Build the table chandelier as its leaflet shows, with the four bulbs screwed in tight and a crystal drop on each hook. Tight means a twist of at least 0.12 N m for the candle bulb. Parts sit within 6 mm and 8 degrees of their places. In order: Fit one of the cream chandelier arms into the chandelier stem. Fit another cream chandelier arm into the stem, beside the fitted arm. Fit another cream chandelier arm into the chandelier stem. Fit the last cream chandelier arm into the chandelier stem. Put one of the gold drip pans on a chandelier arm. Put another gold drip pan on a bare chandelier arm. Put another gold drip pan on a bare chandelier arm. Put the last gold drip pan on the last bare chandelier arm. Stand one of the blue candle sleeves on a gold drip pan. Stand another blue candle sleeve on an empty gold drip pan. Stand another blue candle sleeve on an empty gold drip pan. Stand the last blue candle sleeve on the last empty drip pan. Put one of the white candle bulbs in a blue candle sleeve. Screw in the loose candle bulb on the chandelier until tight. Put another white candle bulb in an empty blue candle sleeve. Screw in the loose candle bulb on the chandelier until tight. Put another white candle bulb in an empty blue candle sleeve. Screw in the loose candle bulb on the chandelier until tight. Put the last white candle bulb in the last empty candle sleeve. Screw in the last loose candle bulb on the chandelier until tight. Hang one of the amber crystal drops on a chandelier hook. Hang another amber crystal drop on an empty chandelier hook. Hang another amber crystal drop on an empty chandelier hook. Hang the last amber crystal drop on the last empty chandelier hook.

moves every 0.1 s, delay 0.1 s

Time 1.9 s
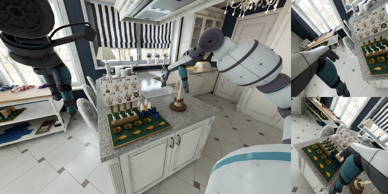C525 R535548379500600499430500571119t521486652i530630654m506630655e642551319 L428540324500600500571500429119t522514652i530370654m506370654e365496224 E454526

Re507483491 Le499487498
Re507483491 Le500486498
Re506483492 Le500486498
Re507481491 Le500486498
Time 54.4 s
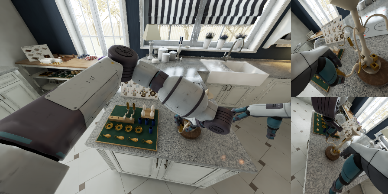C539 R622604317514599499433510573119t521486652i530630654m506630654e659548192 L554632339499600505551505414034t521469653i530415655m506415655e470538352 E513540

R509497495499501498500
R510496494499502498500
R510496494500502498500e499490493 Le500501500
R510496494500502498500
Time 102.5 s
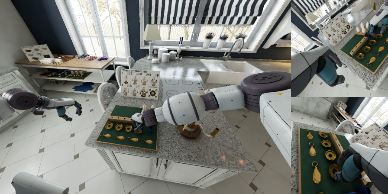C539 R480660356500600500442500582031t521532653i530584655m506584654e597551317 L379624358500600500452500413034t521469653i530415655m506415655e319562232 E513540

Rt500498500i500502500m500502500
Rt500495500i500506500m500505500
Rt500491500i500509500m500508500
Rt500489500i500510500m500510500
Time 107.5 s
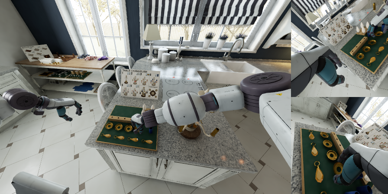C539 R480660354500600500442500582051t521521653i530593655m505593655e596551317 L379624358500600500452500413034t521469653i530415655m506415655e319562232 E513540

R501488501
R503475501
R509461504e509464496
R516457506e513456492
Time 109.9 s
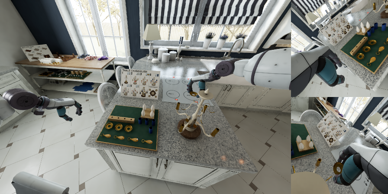C539 R590608391499600496462504593051t521522653i530593655m505593655e644521267 L379624358500600500452500413034t521469653i530415655m506415655e320562232 E513540

R555523485504508499500
R547523486503506499500
R533519489501504499500
R523516491500503499500
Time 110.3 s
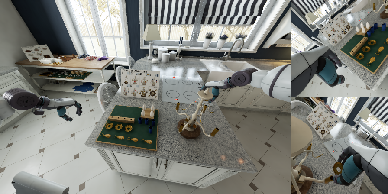C539 R612618385500600500472500596051t521522653i530593655m505593655e651529256 L379623358500600500452500413034t521469653i530415655m506415655e319562232 E513540

R511509495
hold
R500500500
hold
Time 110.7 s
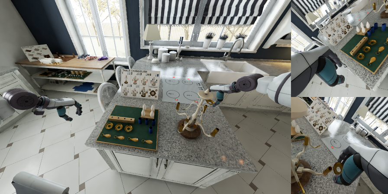C539 R615621383500600500474500597051t521522653i530593655m505593655e652531254 L379624358500600500452500413034t521469653i530415655m506415655e319562232 E513540

hold
R494501498
R488503495
R485504492e500495499
R486504492
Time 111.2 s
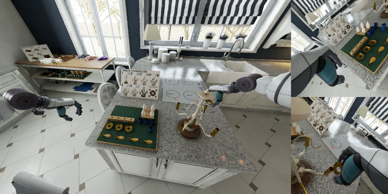C539 R612621382500600500474500597051t521522653i530593655m505593655e652530254 L379624358500600500452500413034t521469653i530415655m506415655e319562232 E513540

R489504494
R492505496e501507499
R496507498e502511499
R499508499e502511499
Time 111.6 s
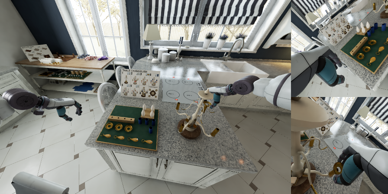C539 R608623380500600500474500596051t521522653i530593655m505593655e652531253 L379624358500600500452500413034t521469653i530415655m506415655e320562232 E513540

R500508499e501508501
R500505500
R500504500
hold
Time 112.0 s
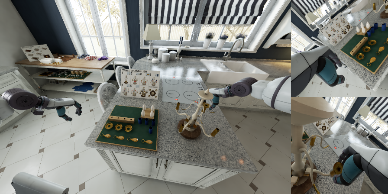C539 R608626379500600500474500596051t521522653i530593655m505593655e652533253 L379623357500600500452500413034t521469653i530415655m506415655e319562231 E513540

hold
R500500500
hold
R500505500
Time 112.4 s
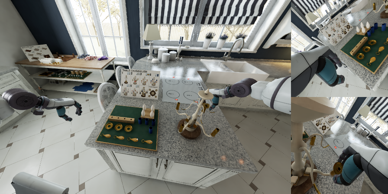C539 R608626379500600500474500596051t521522653i530593655m505593655e652533253 L379623357500600500452500413034t521469653i530415655m506415655e319562231 E513540

R500516500
R500524500
R500527500t502507499i499495499m501497499
R500523500500500500500e497506506
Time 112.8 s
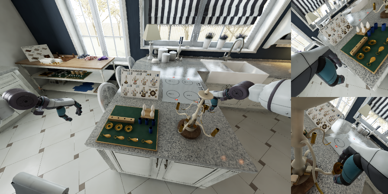C539 R608633379500600500474500596051t522522653i530593655m505593655e652537255 L379623357500600500452500413034t521469653i530415655m506415655e320562231 E513540

R500519500
R499511500
hold
R500501500t499508499
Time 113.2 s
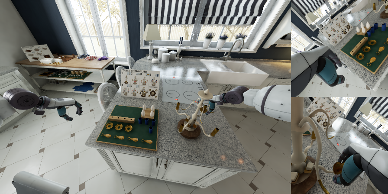C539 R608640380500600499474501596051t523521653i529593654m506592654e651539257 L379624358500600500452500413034t521469653i530415655m506415655e320562232 E513540

hold
hold
R500500500t500506500i500497500m500498500
Rt500502500i500499500m500499500
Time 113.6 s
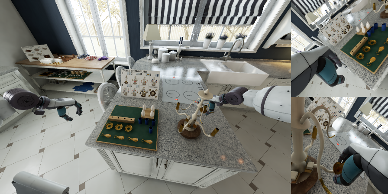C539 R608640380500600499474501596051t522521653i529593655m506593654e651539257 L379624358500600500452500413034t521469653i530415655m506415655e320562232 E513540

Rt501500500i500501500m500501500
Rt500499500
Ri500501500m500501500
Rt500499500i500501500m500501500
Rt500497500i500503500m500503500
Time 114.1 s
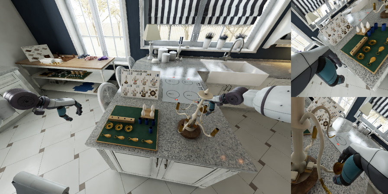C539 R608640380500600499474501596054t522520653i529595655m506594654e651539257 L379624358500600500452500413034t521469653i530415655m506415655e319562232 E513540

Rt500493500i500506500m500507500
Rt499494500i500507500m500508500
hold
hold
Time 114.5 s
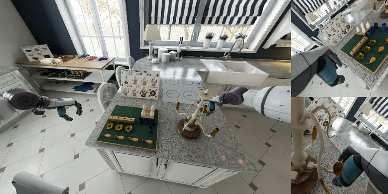C539 R608640380500600499474501596068t522513653i530602655m506602654e651539257 L379624358500600500452500413034t521469653i530415655m506415655e320562232 E513540

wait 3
R500490500
R500478500500499500500
R497464502500496500500
R493457503500493500500e501486497
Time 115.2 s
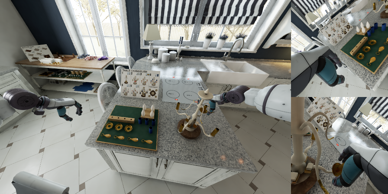C539 R608634380500600500473500596069t522513653i530602655m506603654e652537255 L379624358500600500452500413034t521469653i530415655m506415655e319562232 E513540

R486451506499490500500e498483502
R478449510499488500500e495484508
R466449515499485500500e490485517
R456457517499483500500e485486527
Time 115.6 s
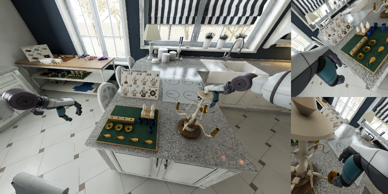C539 R599612384501600500456501590069t522513653i530602655m506603654e650530258 L379623358500600500452500413034t521469653i530415655m506415655e319562232 E513540

R446464517499482499500
R440471516499481499500
R436480510499479499500e477497538
R434488504499478500500e476498536
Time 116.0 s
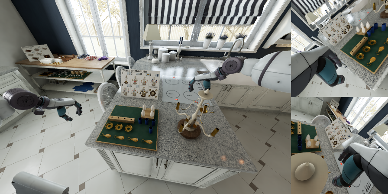C539 R576600390502600499434503575069t522513653i530602655m506603654e642527272 L379624358500600500452500413034t521469653i530415655m506415655e320562232 E513540

R433494497499478500500e477501534
R433501490498477500500e477505532
R435510483498476500500e478510530
R437512481499476500500e478511528
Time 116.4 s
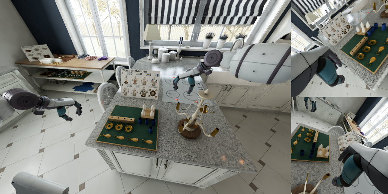C539 R552600388504600497415504553069t522513653i530602655m506603654e633528285 L379624357500600500452500413034t521469653i530415655m506415655e319562232 E513540

R439520478499476501500e478516527
R440525477499476501500e476521528
R442527478499476502500e474522528
R443530479499476502500e471525529
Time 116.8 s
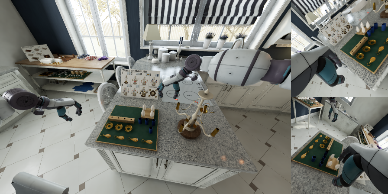C539 R527607380504600498402504522069t522513653i530602655m506603654e624535297 L379624358500600500452500413034t521469653i530415655m506415655e319562232 E513540

R444535479499476502500e468528529
R444534480500477502500e465528528
R445535481500478502500e462528527
R446538482500479502500e459530526
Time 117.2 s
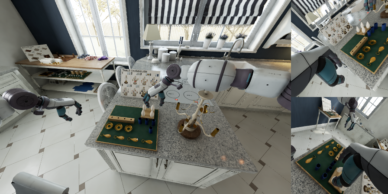C539 R504621372502600499401502488069t522513653i530602655m506603654e610546308 L379623358500600500452500413034t521469653i530415655m506415655e319562232 E513540

R447540483501480501500e457531525
R447539484501481501500e454530523
R447541484500482501500e452530520
R449541485500484501500e451529517
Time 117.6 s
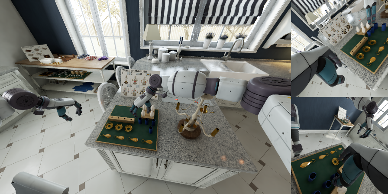C539 R479639364500600499409500458069t522513653i530602655m506603654e591558318 L379624358500600500452500413034t521469653i530415655m506415655e319562232 E513540

R454540486501486500500e454527513
R462538488501489500500e460526509
R473531492501492500500e469521505
R482525495500495501500e479516502
